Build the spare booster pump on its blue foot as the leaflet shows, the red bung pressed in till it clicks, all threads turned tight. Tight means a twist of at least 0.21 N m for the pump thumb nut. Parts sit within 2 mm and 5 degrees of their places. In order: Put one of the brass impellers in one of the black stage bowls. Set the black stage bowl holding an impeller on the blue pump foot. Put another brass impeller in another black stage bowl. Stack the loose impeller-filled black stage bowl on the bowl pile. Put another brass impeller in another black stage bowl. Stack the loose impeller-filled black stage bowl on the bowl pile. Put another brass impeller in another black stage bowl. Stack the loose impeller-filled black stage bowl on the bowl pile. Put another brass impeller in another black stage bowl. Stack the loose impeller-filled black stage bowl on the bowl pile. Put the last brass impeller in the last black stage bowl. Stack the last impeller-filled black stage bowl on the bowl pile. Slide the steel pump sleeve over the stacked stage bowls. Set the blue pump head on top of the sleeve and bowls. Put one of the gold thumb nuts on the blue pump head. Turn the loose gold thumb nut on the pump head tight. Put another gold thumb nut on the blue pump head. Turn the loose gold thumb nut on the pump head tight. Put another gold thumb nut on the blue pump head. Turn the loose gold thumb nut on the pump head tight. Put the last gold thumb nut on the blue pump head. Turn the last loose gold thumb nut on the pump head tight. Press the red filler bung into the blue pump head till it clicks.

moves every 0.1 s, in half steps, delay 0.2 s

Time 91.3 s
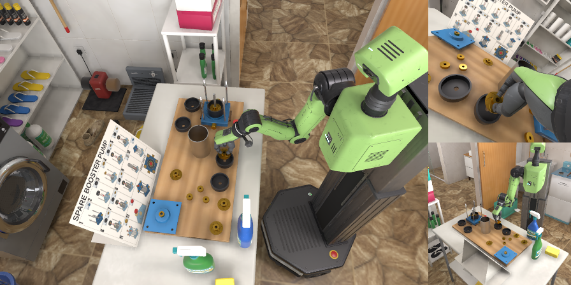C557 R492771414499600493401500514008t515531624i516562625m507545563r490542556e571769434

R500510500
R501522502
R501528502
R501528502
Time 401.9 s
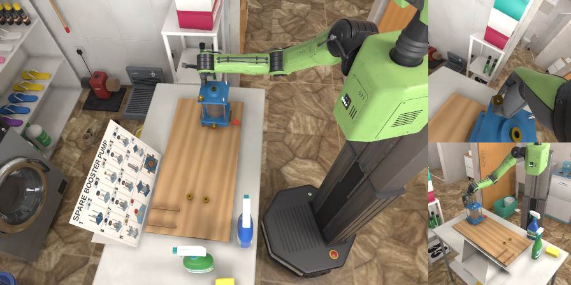C557 R472744492485599500519503598014t515527624i515566626m507545563r490543556e549703469

Ri500503500m500500501
Rm500499505r500499504
Ri500502500m500500506r500499505
Rm500500506r500499505
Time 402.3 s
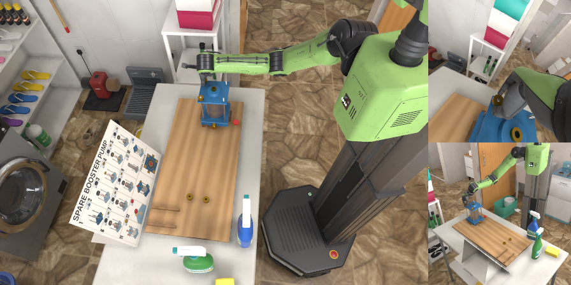C557 R472744492485599500519503598019t515523624i515569626m507545563r490542557e549703469

Rm500500506r500499505
Rm500499504r500499504
Rm500499503r500500503
Rm500500502r500500502
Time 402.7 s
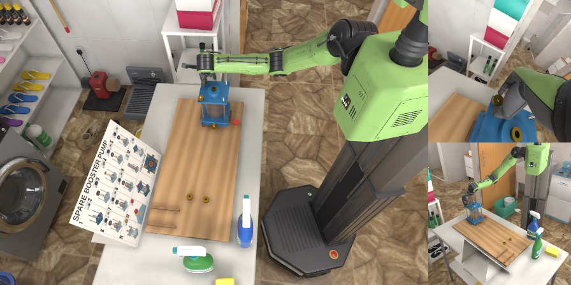C557 R472744492485599500519503598020t515523624i515572626m507544570r490541563e549703469

hold
hold
R500500500501496497500
R500498500499492494500
R500498500500494496500
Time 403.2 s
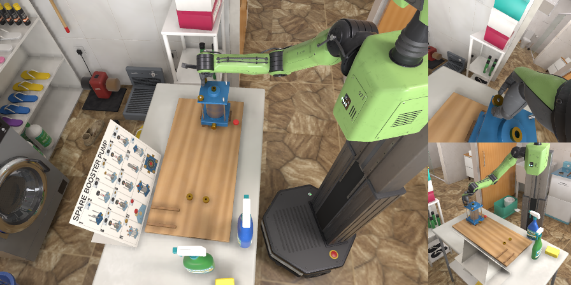C557 R472744492485599500519503598020t515523624i515572626m507543574r490540566e549703469

hold
hold
R499500498501488493500
R497500499500478487500
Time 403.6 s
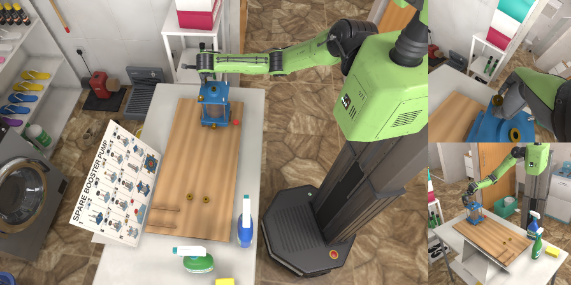C557 R472744492487599500516502599020t515523624i515572626m507544574r490540566e549703469

R496498500502474486500
R497498499503476487500
R499498498502480490500
R500500500502488495500
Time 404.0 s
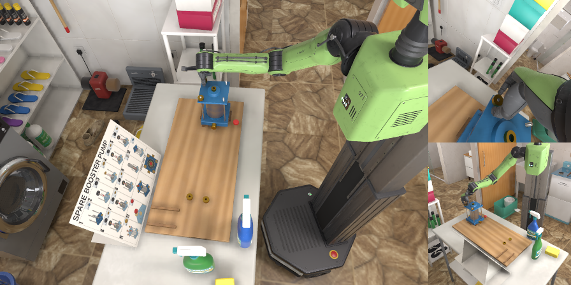C557 R472743492496600499500501600020t515523624i515572626m507544574r490540566e548702469

R499500507501498497500
R500500513500506500500
R490500516500502500500
R480500517500494500500
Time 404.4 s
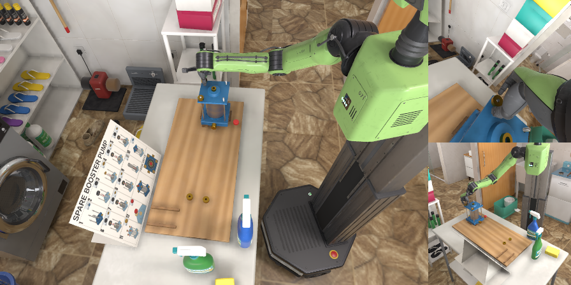C557 R472743494500600500495500600020t515522624i515572626m507544574r490540566e548702469

R480500522
R486500525500500500500
R498500528500510500500t502509499
R510502529500518500500t501511499
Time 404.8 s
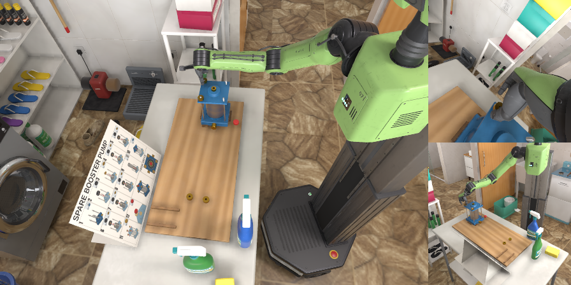C557 R468743497500600500493500600028t515515625i515572626m507544574r490540566e545700469

R522502522500526500500t498513499
R532500515500530500500t495512499
R538500505502532499500t492509499
R539502494502532499500t490504499
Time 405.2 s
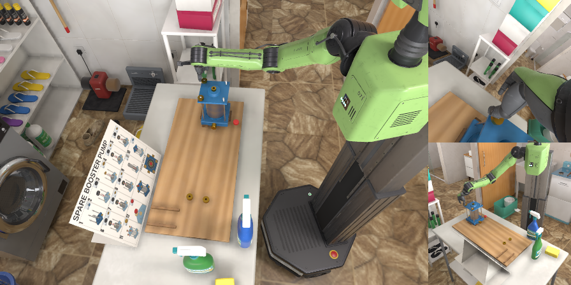C557 R471743501499600500510501599017t523525624i515572626m507544574r490540566e543699470

R529502483500522500500t491498500
R517502476499506498500t493495500
R501500475499486498500t496493500
R488502477500472500500t499491501
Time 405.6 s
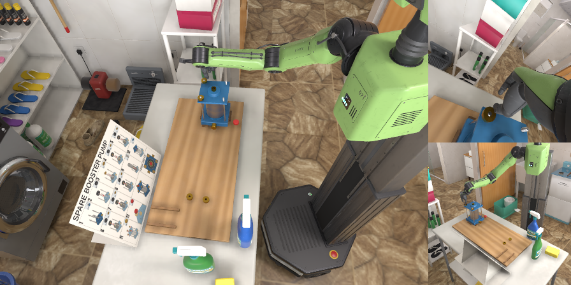C557 R477743500499600500526500597011t513531623i515572626m507544574r490540566e544699470

R479502481500464500500t501491501
R470500486500464500500t504492502
R468500494500470500500t506493502
R468500503500478500500t508496501
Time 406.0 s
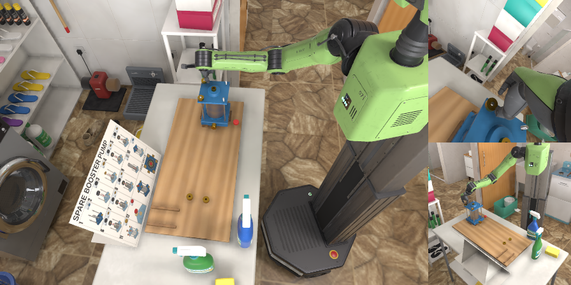C557 R474744496500600500505500600019t508524623i515572626m507544574r490540566e547701470

R473500514t509500501
R483500524501500502500t508504500
R498500528501510502500t506507500
R511500526500518500500t503509499
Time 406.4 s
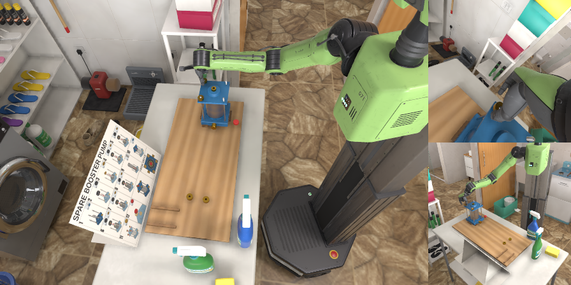C557 R468744496500600499492501600029t514514625i515572626m507544574r490540566e546701469

R522500520500524500500t499509499
R530500514500530500500t496510499
R535500507500534500500t494509499
R538500496501532497500t492507499
